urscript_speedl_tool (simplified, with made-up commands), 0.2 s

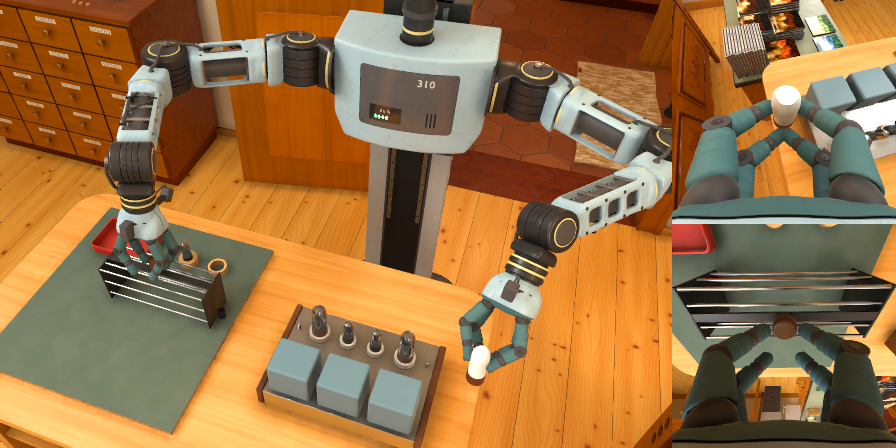R -352 839 699, -7 98 -20, 94 0 -33, 28, tips 18 -21 131, 19 23 131, -19 21 131, -19 -21 131. L 221 782 468, -42 67 -61, -82 0 57, 19, tips 19 19 131, 19 -16 129, -19 -4 130, -19 4 130. Base. Camera 976, 0 72 69, 100 0 0

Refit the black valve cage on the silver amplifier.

right: speedl(in_tool([0.000, 0.001, 0.005, 0.00, 0.00, 0.00]), a=5)
right: rq_move(209)
right: set_thumb([0.000, 0.008, 0.000])
right: set_index([0.000, -0.011, 0.000])
right: set_middle([0.000, -0.014, 0.000])
right: set_ring([0.000, 0.014, 0.000])
left: speedl(in_tool([0.000, 0.000, 0.000, 0.00, 0.00, 0.00]), a=5)
left: rq_move(247)
left: set_thumb([0.000, 0.000, 0.000])
left: set_index([0.000, 0.000, 0.000])
left: set_middle([0.000, 0.000, 0.000])
left: set_ring([0.000, 0.000, 0.000])
set_base([0.000, 0.000, 0.00])
